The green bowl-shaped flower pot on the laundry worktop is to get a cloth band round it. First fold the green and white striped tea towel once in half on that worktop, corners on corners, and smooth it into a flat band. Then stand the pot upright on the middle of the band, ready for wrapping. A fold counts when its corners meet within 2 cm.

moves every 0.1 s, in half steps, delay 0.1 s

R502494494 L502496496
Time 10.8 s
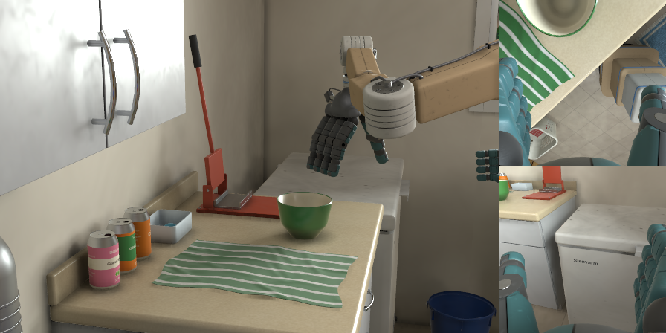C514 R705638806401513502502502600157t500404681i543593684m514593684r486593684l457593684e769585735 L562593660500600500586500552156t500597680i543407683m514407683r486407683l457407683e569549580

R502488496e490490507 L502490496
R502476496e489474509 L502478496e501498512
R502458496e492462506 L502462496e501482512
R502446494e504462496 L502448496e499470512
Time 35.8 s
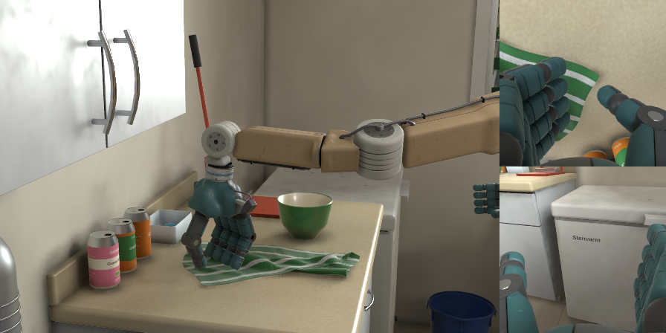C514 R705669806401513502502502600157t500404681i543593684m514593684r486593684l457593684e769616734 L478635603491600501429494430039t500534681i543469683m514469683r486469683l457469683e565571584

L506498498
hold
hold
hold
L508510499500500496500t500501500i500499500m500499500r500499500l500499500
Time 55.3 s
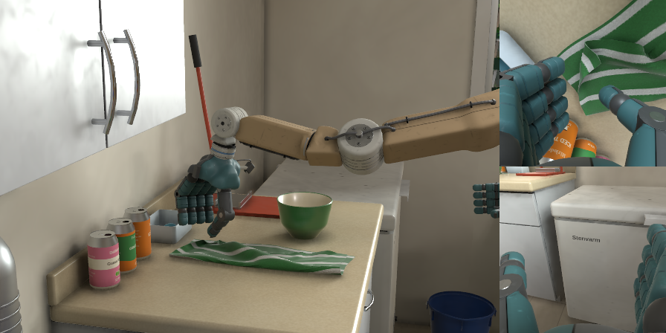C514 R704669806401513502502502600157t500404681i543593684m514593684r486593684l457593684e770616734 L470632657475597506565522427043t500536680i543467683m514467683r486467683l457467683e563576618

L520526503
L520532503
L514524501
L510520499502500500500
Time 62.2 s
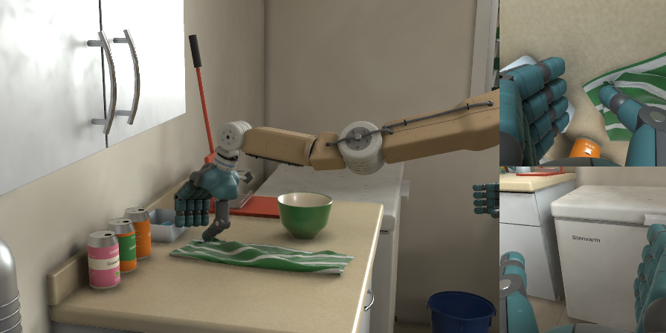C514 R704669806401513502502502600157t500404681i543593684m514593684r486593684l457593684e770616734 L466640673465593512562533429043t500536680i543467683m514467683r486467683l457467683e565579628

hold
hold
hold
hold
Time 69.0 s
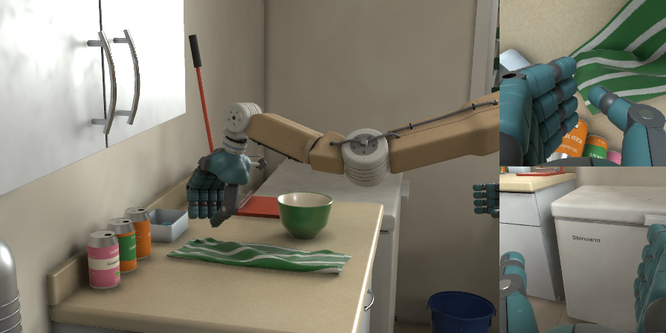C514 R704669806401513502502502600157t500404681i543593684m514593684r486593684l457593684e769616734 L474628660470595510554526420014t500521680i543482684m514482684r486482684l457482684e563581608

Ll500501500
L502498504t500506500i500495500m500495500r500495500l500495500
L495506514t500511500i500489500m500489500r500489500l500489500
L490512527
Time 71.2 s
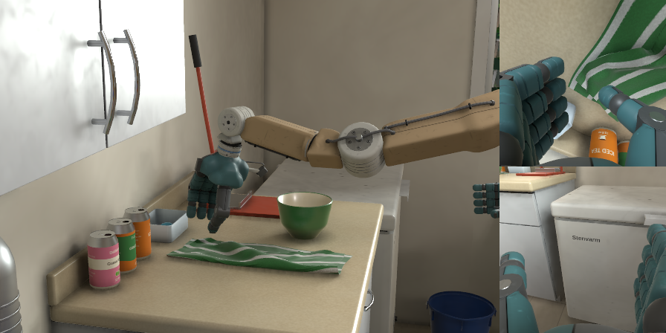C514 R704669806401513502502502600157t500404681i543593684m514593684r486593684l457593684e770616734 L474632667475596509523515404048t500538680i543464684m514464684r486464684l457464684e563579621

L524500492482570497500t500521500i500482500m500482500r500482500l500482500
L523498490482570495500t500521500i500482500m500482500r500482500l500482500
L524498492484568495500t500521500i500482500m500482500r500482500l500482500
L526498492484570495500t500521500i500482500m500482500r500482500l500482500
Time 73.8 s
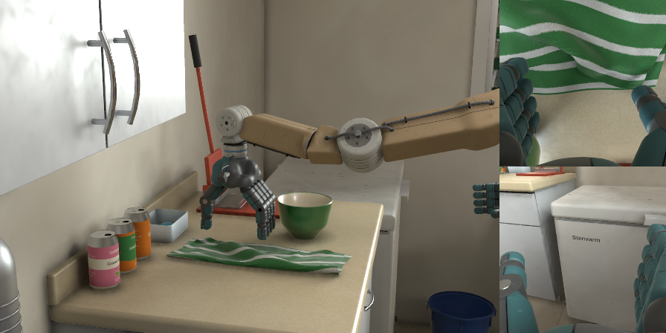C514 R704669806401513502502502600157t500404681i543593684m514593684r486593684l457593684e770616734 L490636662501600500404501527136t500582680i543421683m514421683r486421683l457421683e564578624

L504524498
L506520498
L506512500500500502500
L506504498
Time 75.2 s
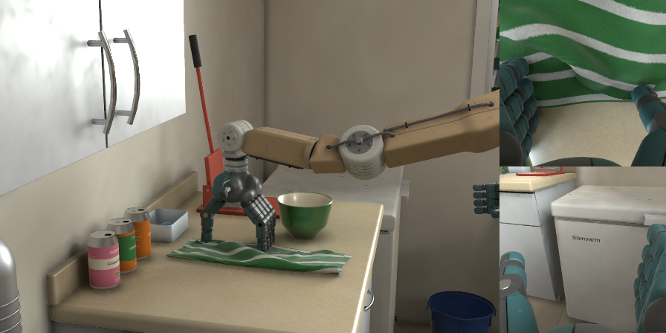C514 R705669806401513502502502600157t500404681i543593684m514593684r486593684l457593684e770616734 L490644662500600500404500527136t500582680i543421683m514421683r486421683l457421683e565581624

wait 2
Lt500504500i500497500m500497500r500497500l500497500
L504502498t500510501i500492501m500493501r500492501l500493501
L502502498t500516499i500489501m500491501r500489501l500491501
L502502498t500513500i500490501m500494501r500490501l500494501
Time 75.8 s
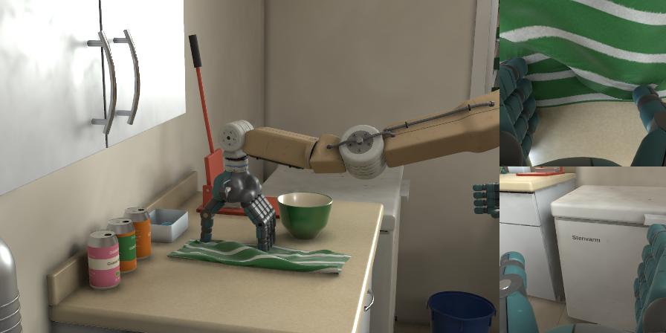C514 R705669806401513502502502600157t500404681i543593684m514593684r486593684l457593684e769616734 L490644662500600500404500527142t500585680i543417684m514417684r486417684l457417684e565581624

Lt500506500i500489499m500494500r500489499l500494500
L504502498t500502500i500489498m500494499r500489498l500496499
L502502498
L502502498i500494498m500500499r500497499
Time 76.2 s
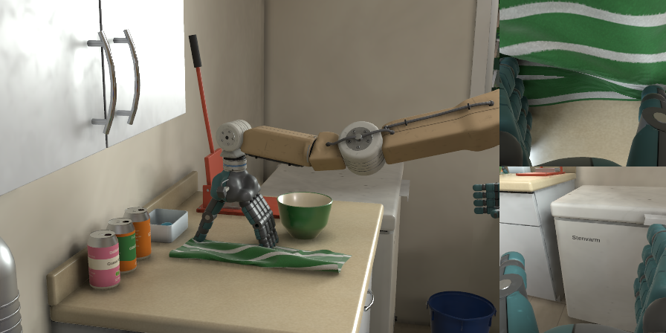C514 R704669806401513502502502600157t500404681i543593684m514593684r486593684l457593684e769616734 L489644662500600500404500528156t500597680i543406684m514406684r486406684l457406684e564579626

L502502498t500499500m500503500r500500499
L502502498500500500500
L504502498i500497499r500501500
L506502496i500498499
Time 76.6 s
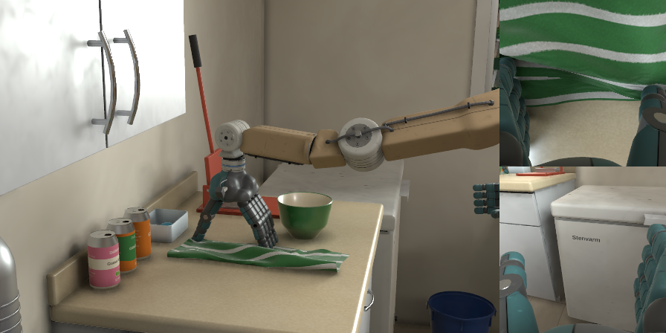C514 R705669806401513502502502600157t500404681i543593684m514593684r486593684l457593684e769616734 L488644663499600500404499527156t500596680i543404683m514404683r486404683l457404683e564578628

Li500498500r500502501l500503501
Li500498500r500502501
Li500499500r500503501
hold
Li500499500r500503501
L506496498t500499501i500499500r500503501
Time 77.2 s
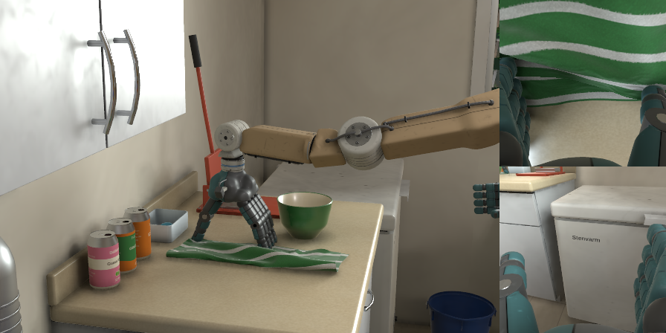C514 R705669806401513502502502600157t500404681i543593684m514593684r486593684l457593684e769616734 L488644663500600500404500528156t500596680i543405683m514405683r486405683l457405683e564577629

L506486498t500498501i500499500r500503501
L508476495i500500501
L512464493t500499501i500501500r500501500
L518454493t500501500
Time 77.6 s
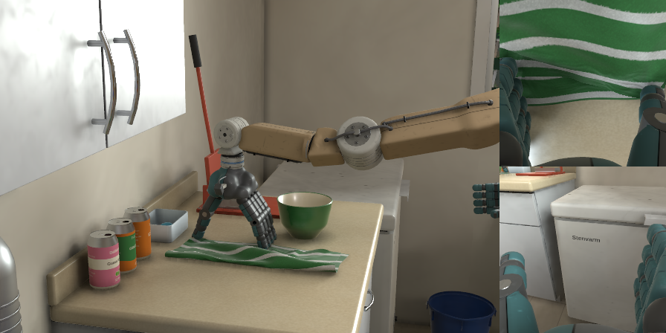C514 R704669806401513502502502600157t500404681i543593684m514593684r486593684l457593684e769616734 L488642663500600500404500527156t500595681i543406684m514406684r486406684l457406684e564577629

L522448493
L524448492
L518464493
hold
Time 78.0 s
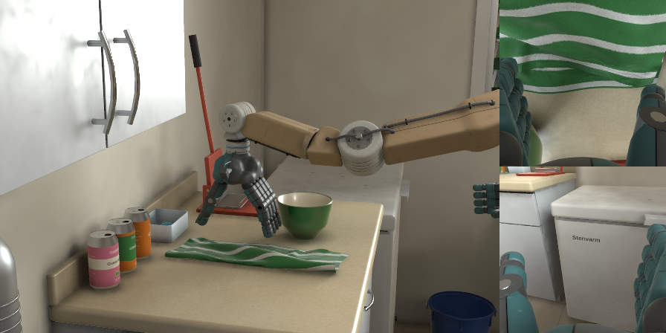C514 R705669806401513502502502600157t500404681i543593684m514593684r486593684l457593684e770616734 L491632662499600500404499527156t500596681i543407683m514407683r486407683l457407683e563578621

L506496500
hold
L504496494
L494498464500508500500
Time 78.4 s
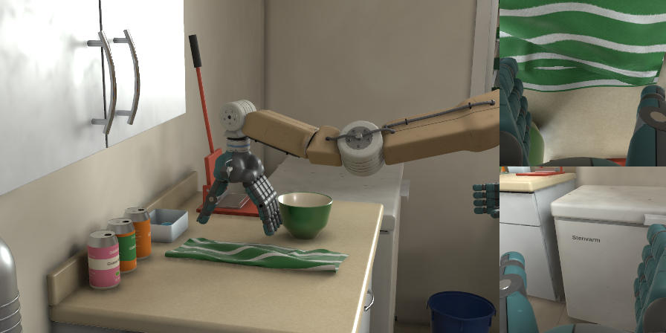C514 R704669806401513502502502600157t500404681i543593684m514593684r486593684l457593684e769616734 L491632662500600500404500527156t500596681i543407683m514407683r486407683l457407683e563578621

L481502429500516500500
L474506407500520500500
L474508405502520500500
L474508411502518500500
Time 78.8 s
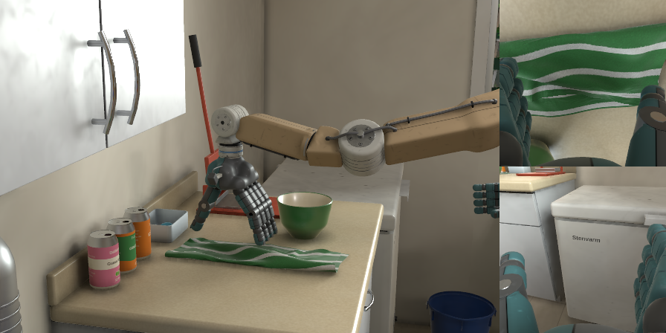C514 R704668806401513502502502600157t500404681i543593684m514593684r486593684l457593684e770616734 L486633647500600500408500539156t500596681i543407683m514407683r486407683l457407684e562576614

L477508417500518500500
L486516441498512500500
L496528466
L503532484
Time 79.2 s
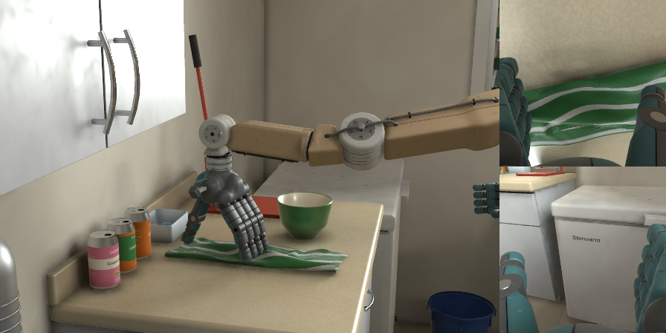C514 R704669806401513502502502600157t500404681i543593684m514593684r486593684l457593684e769616734 L481637632501600500413501549156t500596681i543407683m514407683r486407683l457407683e561572611

L505524492
L506518494
L506512498
L508492501
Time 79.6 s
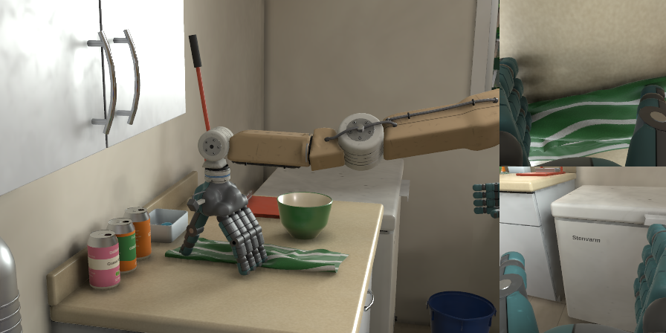C514 R704669806401513502502502600157t500404681i543593684m514593684r486593684l457593684e769616734 L480643630501600500412501548156t500596681i543407683m514407683r486407683l457407683e561573613

L508470499
L508456497
L510456497
L510470497
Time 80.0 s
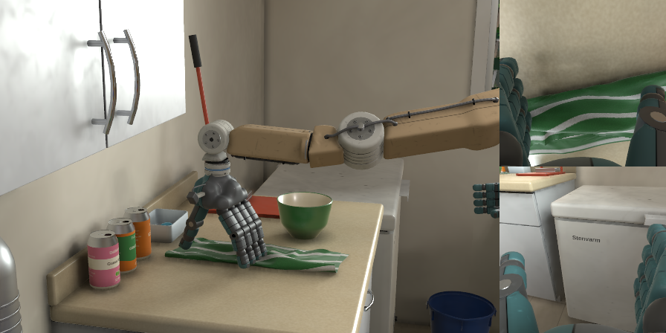C514 R704669806401513502502502600157t500404681i543593684m514593684r486593684l457593684e769616734 L480638630501600500412501548156t500596681i543407683m514407683r486407683l457407683e561572612

hold
hold
hold
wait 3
L510494499
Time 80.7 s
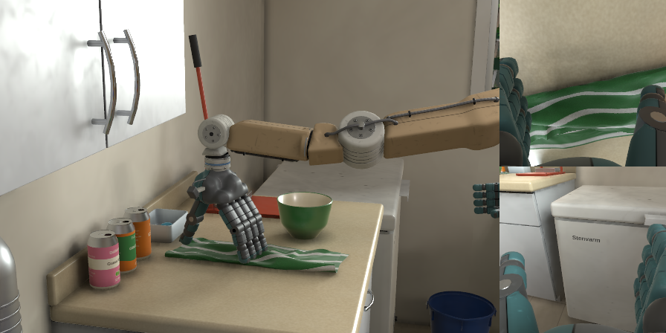C514 R704669806401513502502502600157t500404681i543593684m514593684r486593684l457593684e769616734 L480636630501600500412501548156t500596681i543407683m514407683r486407683l457407683e561571611

hold
hold
L508496497
hold
L510496499502510500500t500496499i500505500m500505500r500505500l500505500
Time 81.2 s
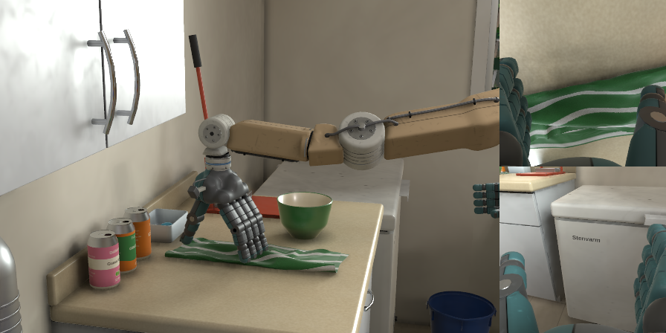C514 R704669806401513502502502600157t500404681i543593684m514593684r486593684l457593684e769616734 L481636630501600500412501548156t500596681i543407683m514407683r486407683l457407683e561572610

L514496503502530500500t500490499i500511500m500511500r500511500l500511500
L518494507502546500500t500489499i500512500m500512500r500512500l500512500
L519494509502550500500t500490499i500511500m500511500r500511500l500511500
L521494509502550500500t500490499i500511500m500511500r500511500l500511500
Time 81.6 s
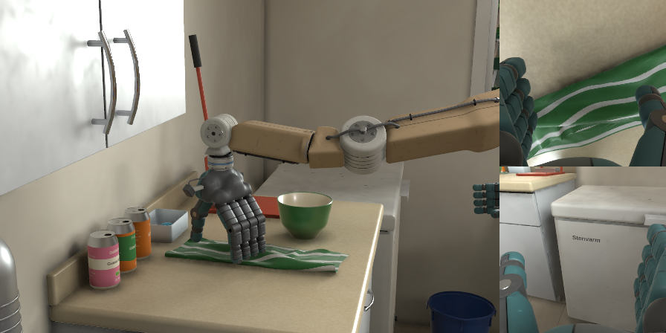C514 R704669806401513502502502600157t500404681i543593684m514593684r486593684l457593684e769616734 L482636632501600500427500568142t500586681i543418684m514418684r486418684l457418684e562573608

L521494509502550500500t500490500i500511500m500511500r500511500l500511500
L521494509502550500500t500489500i500511500m500511500r500511500l500511500
L521494509502550500500t500489500i500511500m500511500r500511500l500511500
L523492509502550500500t500490500i500511500m500511500r500511500l500511500
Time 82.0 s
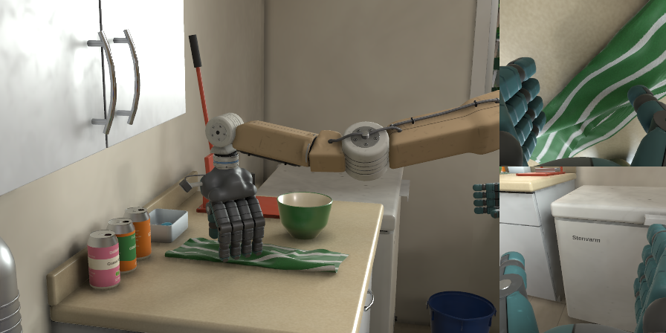C514 R704669806401513502502502600157t500404681i543593684m514593684r486593684l457593684e769616734 L486635634501600501459500591118t500575681i543431684m514431684r486431684l457431684e562576604

L523492509500550500500t500490500i500511500m500511500r500511500l500511500
L523492509500550500500t500490500i500511500m500511500r500511500l500511500
L523494511502550500500t500489500i500511500m500511500r500511500l500511500
L523494509502550500500t500489500i500511500m500511500r500511500l500511500
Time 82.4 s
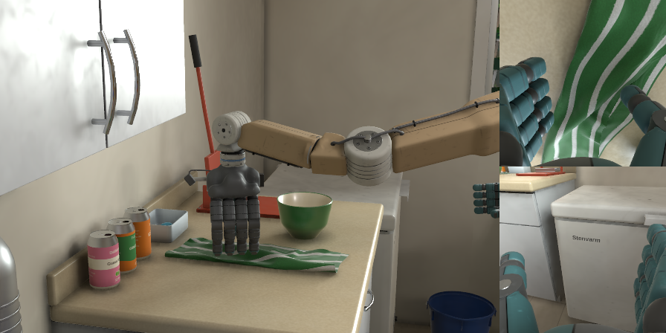C514 R704669806401513502502502600157t500404681i543593684m514593684r486593684l457593684e769616734 L489635636501600500496500600094t500565681i543445684m514445684r486445684l457445684e563578600

L525494508500550500500t500489500i500512500m500512500r500512500l500512500
L525492508500550500500t500489500i500505500m500505500r500505500l500505500
L525492510500550500500t500489500i500505500m500505500r500505500l500505500
L525492508500550500500t500489500i500504500m500504500r500504500l500504500
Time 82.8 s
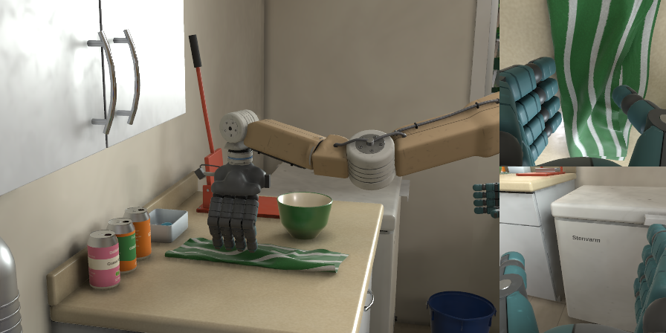C514 R704669806401513502502502600157t500404681i543593684m514593684r486593684l457593684e769616734 L494634639501600500535500594073t500554681i543455684m514455684r486455684l457455684e564579596

L525494508500550500500t500499499i500503499m500503499r500503499l500503499
L520494507500540500500t500499499
L512494501500520500500t500499500
L506494500t500496500i500501500m500501500r500501500l500501500
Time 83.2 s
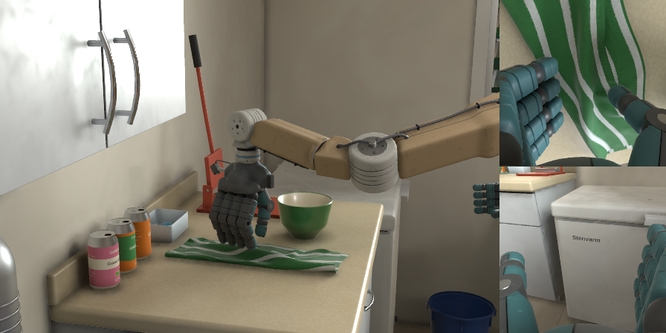C514 R704669806401513502502502600157t500404681i543593684m514593684r486593684l457593684e769616734 L498634641500600499563501578064t500549680i543458683m514458683r486458683l457458683e565580593

Lt500498500
Li500500501m500500501r500500501l500500501
Lt500497499i500501500m500501500r500501500l500501500
Lt500499500i500500501m500500501r500500501l500500501
L500496498t500497500i500501500m500501500r500501500l500501500
Lt500499500
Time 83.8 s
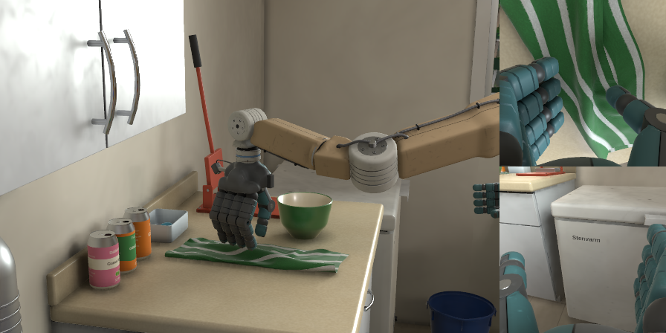C514 R704669806401513502502502600157t500404681i543593684m514593684r486593684l457593684e769616734 L497634641500600499563500578060t500546680i543459684m514459684r486459684l457459684e565580594

Lt500498501
Lt500499500
hold
L504498498
L504512498
L502530500502500502500
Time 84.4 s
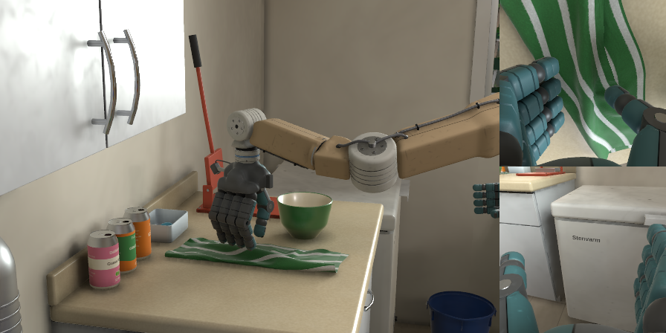C514 R704669806401513502502502600157t500404681i543593684m514593684r486593684l457593684e769616734 L497634641500600499563500578058t500544680i543460684m514460684r486460684l457460684e565580594

L502536500
L504532498
L504524498
L506516498
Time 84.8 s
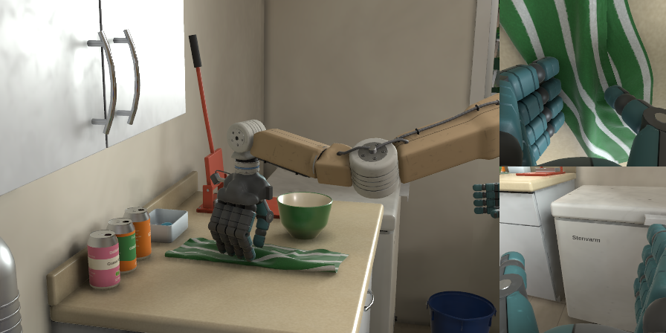C514 R704669806401513502502502600157t500404681i543593684m514593684r486593684l457593684e769616734 L497641641500600500563500578058t500544680i543460684m514460684r486460684l457460684e566583594

L504506500
Lr500499500
L504500498
Li500499500
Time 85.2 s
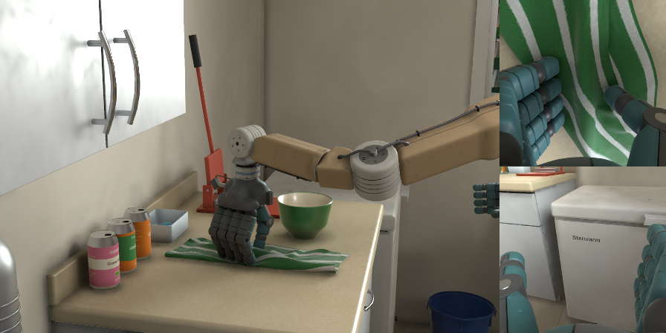C514 R705669806401513502502502600157t500404681i543593684m514593684r486593684l457593684e769616734 L497644641500600500563500578058t500544680i543460684m514460684r486460684l457460684e566585594

Lt500502501i500497500m500498500r500497500l500498500
L504500500t500509501i500491500m500491500r500491500l500492500
L506500504500498500500t500517500i500483499m500484499r500483499l500487500
L508500505500496500500t500519500i500486500m500486500r500482499l500488500
L508500505t500518499i500493500m500493500r500488499
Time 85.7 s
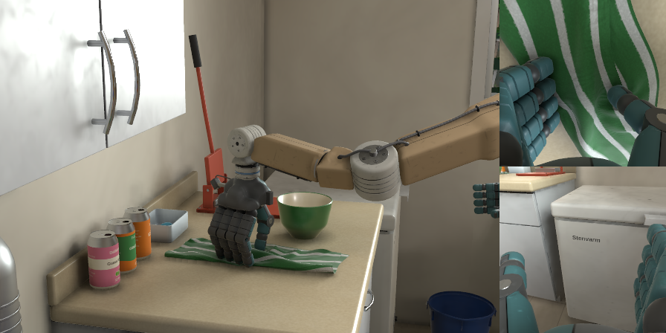C514 R704669806401513502502502600157t500404681i543593684m514593684r486593684l457593684e769616734 L497644641500600501562500578076t500551681i543449683m514449683r486449683l457449683e566585595

L508500503500498502500t500514499r500497500
L508500505500496502500r500501500
Lt500499500
L506500506t500494500i500501500m500501500l500501500
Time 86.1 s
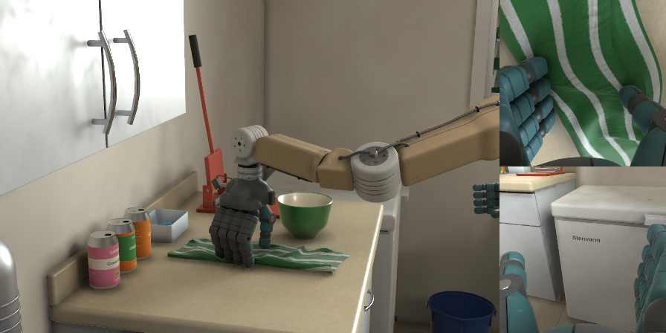C514 R704669806401513502502502600157t500404681i543593684m514593684r486593684l457593684e769616734 L498644643499600501560500580094t500564680i543445683m514445683r486445683l457445683e567585594

L506500506500498500500t500493500
L506500506500496500500t500494500
hold
Lt500496500i500502500m500502500r500502500l500502500
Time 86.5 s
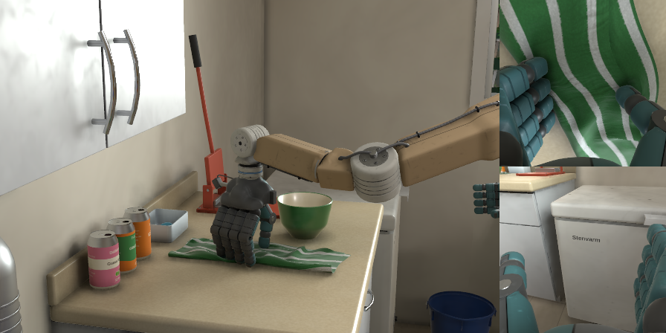C514 R705669806401513502502502600157t500404681i543593684m514593684r486593684l457593684e769616734 L498644644499600501559500581088t500559680i543445683m514445683r486445683l457445683e567586595

hold
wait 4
L504482498t500499501
L508468497t500505501i500495500m500495500r500495500l500495500
L524456498t500512500i500487500m500487500r500487500l500487500
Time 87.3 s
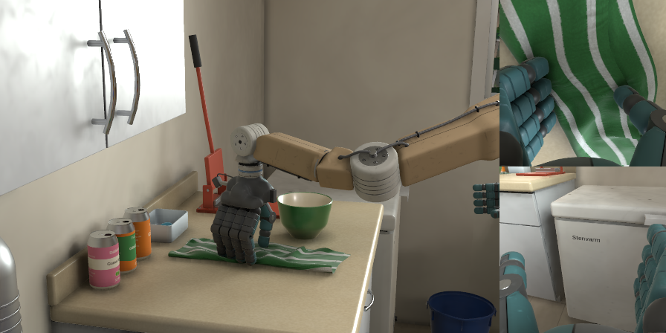C514 R704669806401513502502502600157t500404681i543593684m514593684r486593684l457593684e769616734 L498642644499600501559500581085t500557680i543446683m514446683r486446683l457446683e566585595

L544456495t500515500i500485500m500485500r500485500l500485500
L554460493500506500500i500489500m500489500r500489500l500489500
L556468494500512498500t500508500i500494500m500494500r500494500l500494500
L552480497500520498500
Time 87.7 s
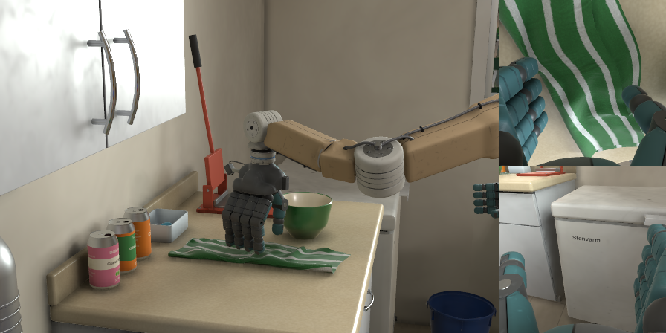C514 R705668806401513502502502600157t500404681i543593684m514593684r486593684l457593684e769616734 L507634643498600500561501579112t500570680i543432684m514432684r486432684l457432684e567581586

L546492497500528498500
L544498495500532498500
L544496495500534498500
L544494495500532498500
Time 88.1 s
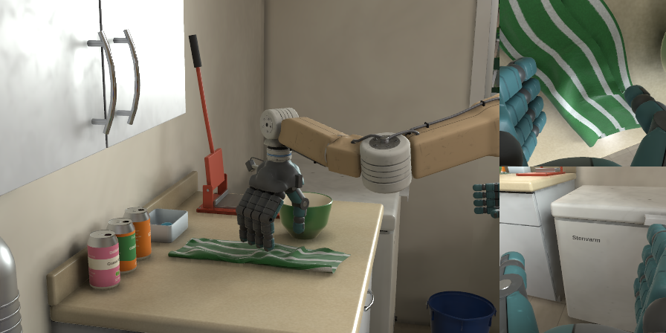C514 R704669806401513502502502600157t500404681i543593684m514593684r486593684l457593684e769616734 L516633643499600500576501564116t500572681i543431684m514431684r486431684l457431684e568576578

L544496493500532498500
L544496495500532498500
L544496495500532498500
L544496495500532498500
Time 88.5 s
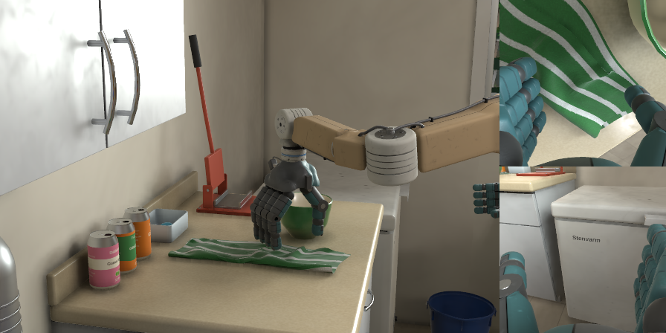C514 R704668806401513502502502600157t500404681i543593684m514593684r486593684l457593684e769616734 L525633643499600499590501543116t500572681i543431684m514431684r486431684l457431684e570572573

L544496493500532498500
L544496495502532500500
L540496495500530500500
L526494494500518498500
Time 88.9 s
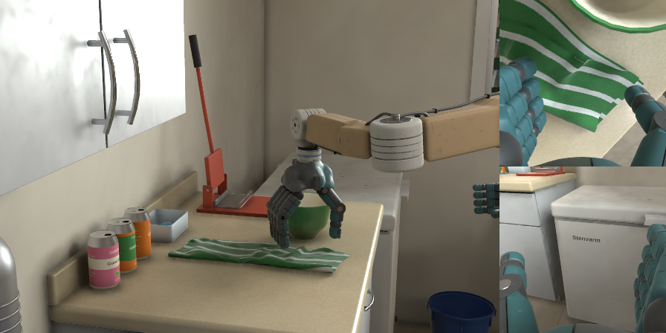C514 R704668806401513502502502600157t500404681i543593684m514593684r486593684l457593684e769616734 L534634642499600499598501520116t500572681i543431684m514431684r486431684l457431684e571565568

hold
L504496498
hold
L502498496
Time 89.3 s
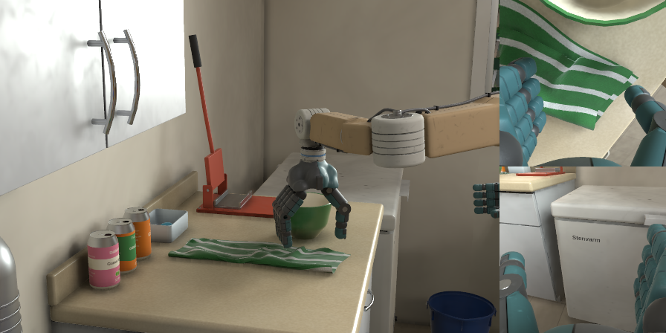C514 R704669806401513502502502600157t500404681i543593684m514593684r486593684l457593684e769616734 L536634642500600499599500515116t500572681i543431684m514431684r486431684l457431684e571563567

L500514498
L500532500
L500536502502500500500
L500530502502500500500
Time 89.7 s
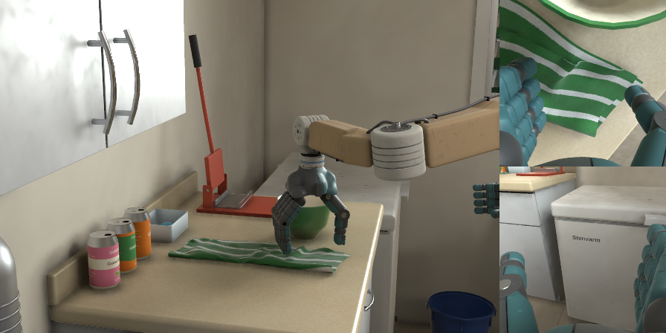C514 R704669806401513502502502600157t500404681i543593684m514593684r486593684l457593684e769616734 L535639643501600500599500515116t500572681i543431684m514431684r486431684l457431684e572569568

L502522500
L504516498
L504506496
hold
